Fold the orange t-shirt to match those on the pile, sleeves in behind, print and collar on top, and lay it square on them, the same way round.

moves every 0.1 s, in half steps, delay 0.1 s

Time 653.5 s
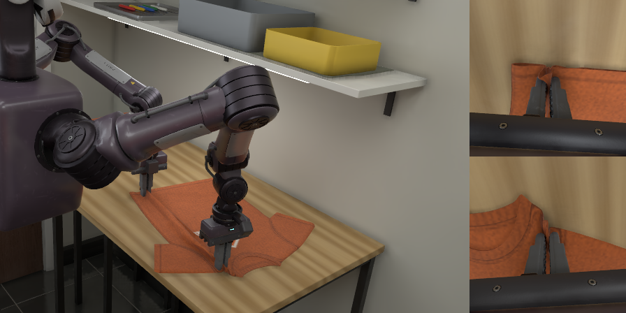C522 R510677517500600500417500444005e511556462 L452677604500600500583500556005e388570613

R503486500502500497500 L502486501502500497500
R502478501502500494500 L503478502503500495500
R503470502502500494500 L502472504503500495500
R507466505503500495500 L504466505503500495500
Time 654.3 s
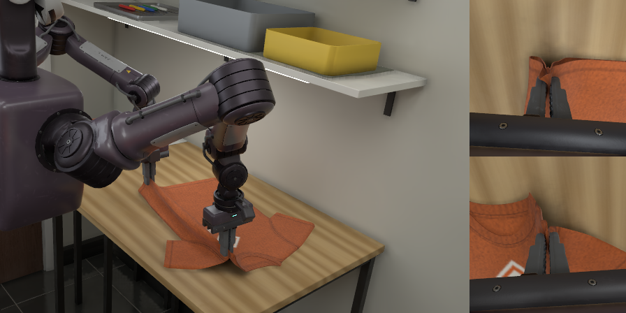C522 R513667519507600505417509444005e507552456 L455667606507600505583491556005e383565613

R508464506503500492500 L510464507505500493500e495480494
R510468507505500493500 L509468509505500493500
R511468508506500492500 L510470510506500492500
R513468509506500492500 L513470509506500492500
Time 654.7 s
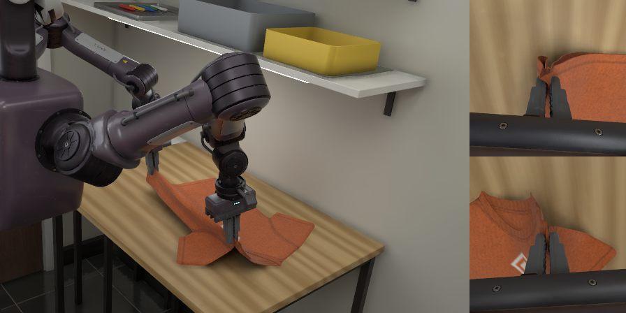C522 R516659521513599509418516445005e504548451 L457659608513599509582484555005e380561612

R516468512506500492500 L516466512506500492500
R520466514505500489500 L518466516506500492500
R521464515505500489500 L520466517507500490500
R523464516507500490500 L523464516507500490500
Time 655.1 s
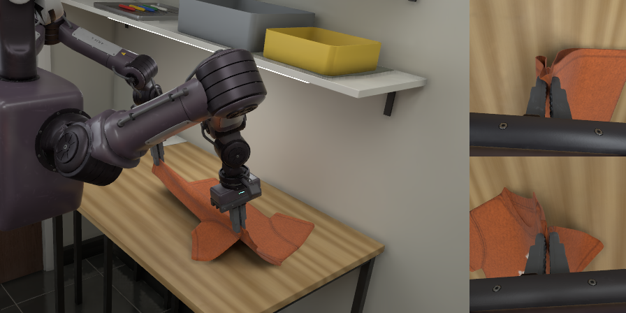C522 R520651524520597513420524446005e502546449 L462651610519597513581477554005e378558611

R526464516507500490500 L524464517507500490500
R526466516507500490500 L524466517507500490500
R524466517508500489500 L523468516507500490500e502488494
R523468516508500489500 L523468516507500490500e502488494
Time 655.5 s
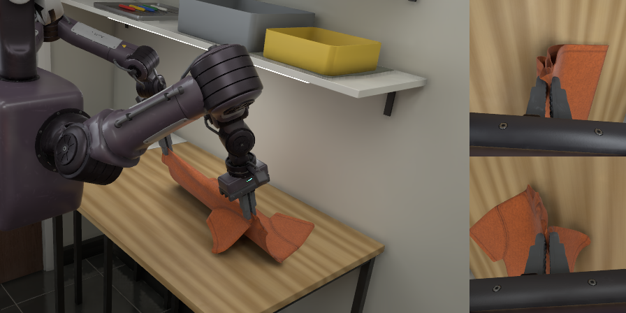C522 R526645527525595517421531447004e501545448 L467645614526595518579469553005e378557611

R521470515505500489500 L521470515507500490500e503494495
R520474514504500491500 L520474514506500492500e502496497
R516478512505500493500 L516478512503500492500e505496496
R515480510503500495500 L513482509503500495500
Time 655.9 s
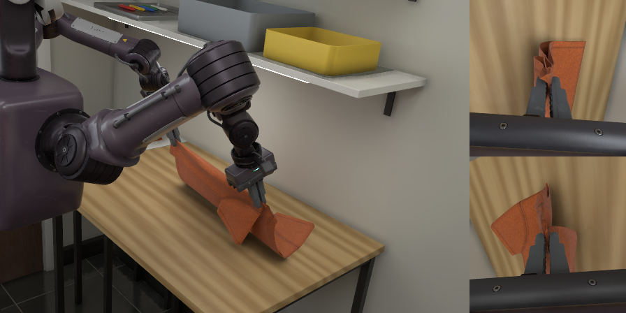C522 R531638531533592522424540449004e499544447 L473638618533592522576461551005e378554609

R510486507503500495500 L508488506503500495500
R502492504 L505492503
R499494502
L497498500
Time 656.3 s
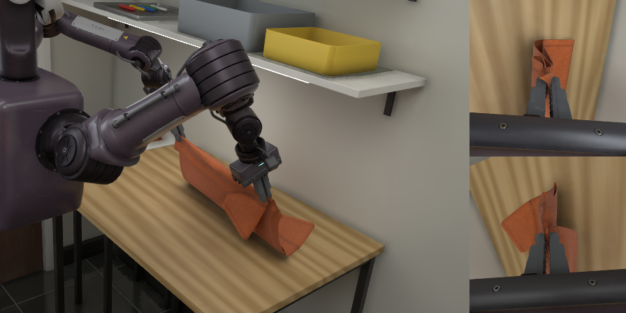C522 R533636532535591524425542449004e499543447 L475636619535591524575458551005e378554609

hold
hold
hold
hold
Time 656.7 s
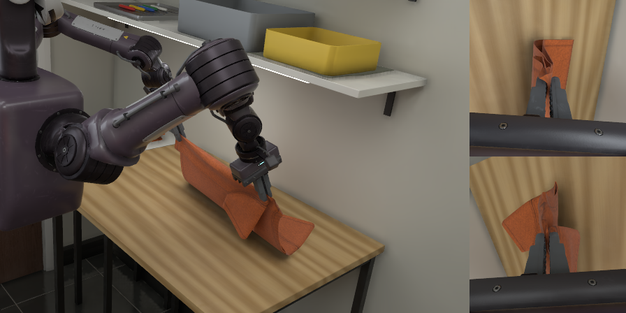C522 R534635533535591524425542449004e499543448 L475636619535591524575458551005e378554609

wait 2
R495502497 L496500499
R492504494 L492504497
R490508493 L489510492
R486512492 L485512490
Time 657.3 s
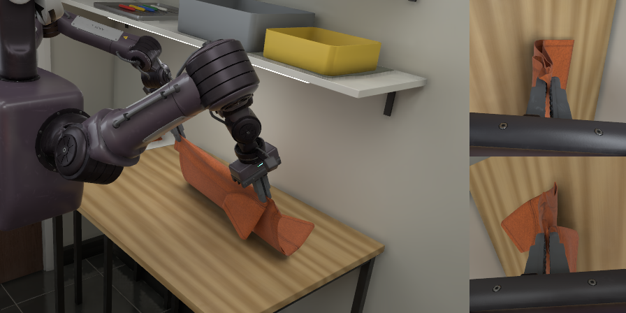C522 R533636532535591524425542449004e499544447 L474637619535591524575458551005e378554609

R484514491 L484514491
R484514488 L484516491
R484514488 L483516490
R484514488 L481514489
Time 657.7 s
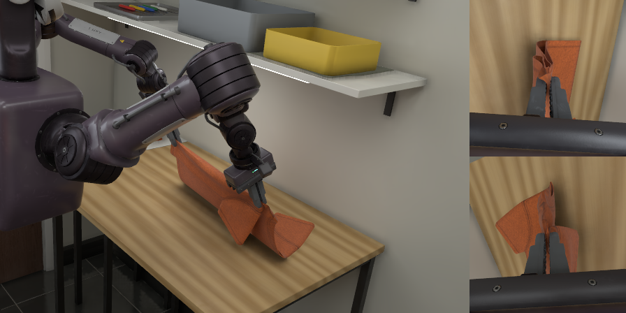C522 R530640530535591524425542449004e500545446 L471640617535591524575458551005e376556610

R481516489 L481516489
R479518488 L479518488
R479518485 L479518488499500502500
R479518485499500502500 L478520487
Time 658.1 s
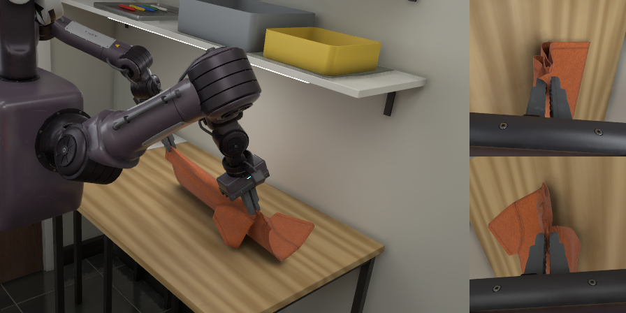C522 R527644528535591524425542449004e500546445 L468644614535591524575458551005e374557611

R479520485 L478520487
R478520487 L478520487
R478520487 L478520487
R478520487499500502500 L478520487499500502500
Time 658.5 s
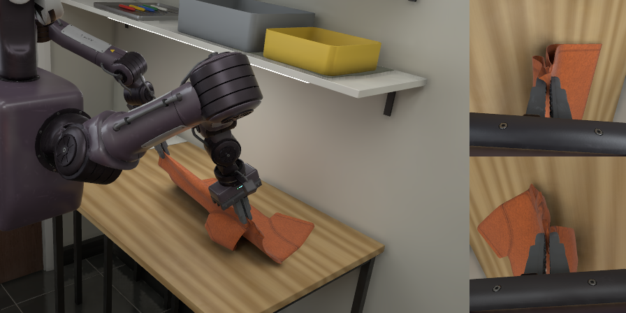C522 R522649525534591523425542449004e501548444 L463649611534591523576459551005e372559613

R479520485 L479520485e499502502
R479522485 L480522486499500502500
R480522486499500502500 L479522488499500502500
R479522488 L479522488499500502500
